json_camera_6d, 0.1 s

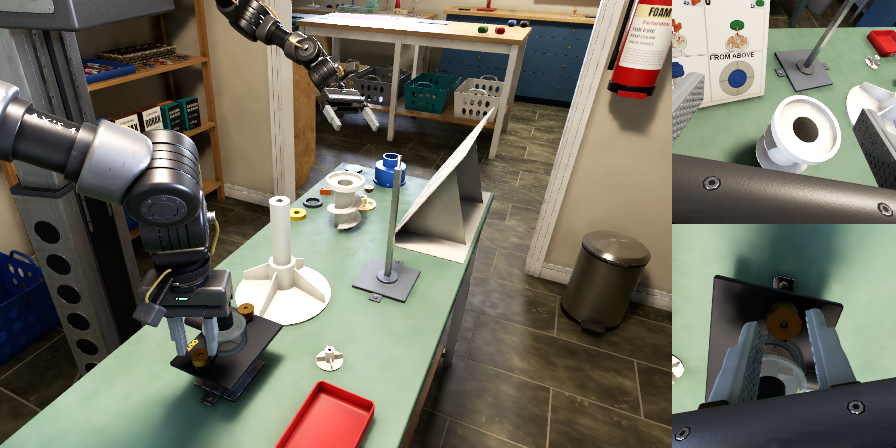R -202 175 658, -3 86 51, -100 -1 -4, 33. L 53 -256 1172, 41 78 -48, -83 10 -54, 110. Base. Camera 1356, 2 -86 -51
{"right": {"position": [-0.202, 0.175, 0.658], "rotation": [0.028, 0.508, -0.861, -0.999, -0.011, -0.039], "gripper": 0.033}, "left": {"position": [0.053, -0.256, 1.172], "rotation": [0.372, -0.624, -0.688, -0.835, 0.099, -0.542], "gripper": 0.110}, "base": [0.000, 0.000, 0.000]}

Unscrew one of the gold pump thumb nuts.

{"right": {"position": [-0.203, 0.190, 0.667], "rotation": [-0.042, 0.502, -0.864, -0.999, -0.040, 0.025], "gripper": 0.033}, "left": {"position": [0.053, -0.256, 1.172], "rotation": [0.372, -0.624, -0.687, -0.835, 0.099, -0.542], "gripper": 0.110}, "base": [0.000, 0.000, 0.000]}
